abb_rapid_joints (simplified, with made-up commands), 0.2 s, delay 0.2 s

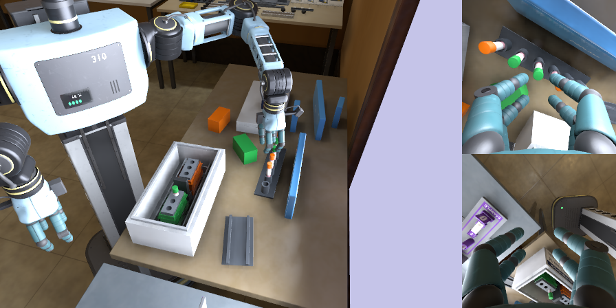R joints 85 64 -81 131 91 -94 -110, 362 -200 189, 0 0 -100, -100 6 0, 41, tips 19 -29 131, 19 29 131, -19 29 131, -19 -29 131. L joints 72 97 -86 121 -96 77 0, 348 415 104, 0 0 -100, 90 -43 0, 29, tips 19 22 131, 19 -23 131, -19 -23 131, -19 22 131. Torso joints 707. Base. Camera 878 -134 735, -60 45 -66, 60 80 0
T_ROB_R: MoveAbsJ [84.6,63.7,-81.1,131.0,90.9,-94.4,-109.5], v10, fine, tool0;
T_ROB_R: g_MoveTo 41.4;
T_ROB_R: Set_thumb [18.6,-28.6,131.3];
T_ROB_R: Set_index [18.6,29.1,131.1];
T_ROB_R: Set_middle [-18.6,29.1,131.4];
T_ROB_R: Set_ring [-18.6,-28.8,130.8];
T_ROB_L: MoveAbsJ [71.8,96.8,-86.2,120.8,-95.7,76.8,-0.5], v10, fine, tool0;
T_ROB_L: g_MoveTo 28.5;
T_ROB_L: Set_thumb [18.6,22.2,130.7];
T_ROB_L: Set_index [18.6,-22.5,130.7];
T_ROB_L: Set_middle [-18.6,-22.6,130.8];
T_ROB_L: Set_ring [-18.6,22.3,131.0];
Set_torso [706.9];
Set_base [0.0,0.0,0.0];

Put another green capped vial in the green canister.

T_ROB_R: Set_index [18.6,29.1,131.2];
T_ROB_R: Set_middle [-18.6,29.0,131.4];
T_ROB_R: Set_ring [-18.6,-28.7,130.9];
T_ROB_L: MoveAbsJ [69.8,95.8,-87.8,119.9,-97.6,73.5,0.0], v40, fine, tool0;
T_ROB_L: g_MoveTo 29.0;
T_ROB_L: Set_thumb [18.6,23.1,130.8];
T_ROB_L: Set_index [18.6,-22.6,130.6];
T_ROB_L: Set_middle [-18.6,-22.1,130.6];
T_ROB_L: Set_ring [-18.6,22.6,131.1];
Set_base [0.0,-0.1,0.0];
